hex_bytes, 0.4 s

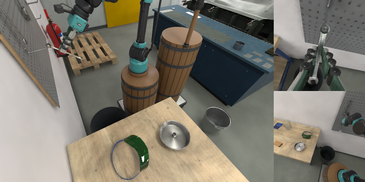R -331 324 545, -58 74 -34, -50 1 87, 12. Camera 659, 1 75 66, 100 -2 0

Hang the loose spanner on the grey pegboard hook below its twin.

7DE8068DE7FAA537F9FF1
